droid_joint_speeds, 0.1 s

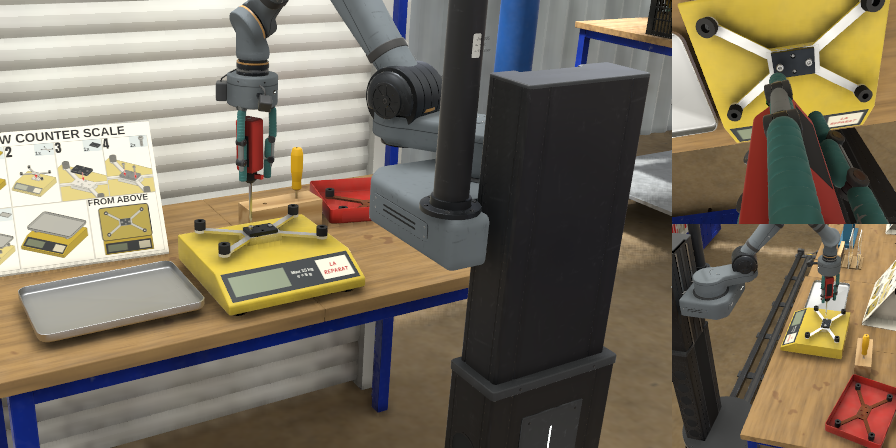R joints -35 14 32 106 -11 50 -29, 526 227 229, -1 2 -100, 57 -82 -2, 48. Torso joints 868. Base. Camera -967 877 768, 81 -46 -37, -48 -87 3

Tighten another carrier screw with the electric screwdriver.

[0.00, 0.00, 0.00, 0.00, 0.00, 0.00, 0.00, 0.69, 0.000, 0.000, 0.000, 0.00]
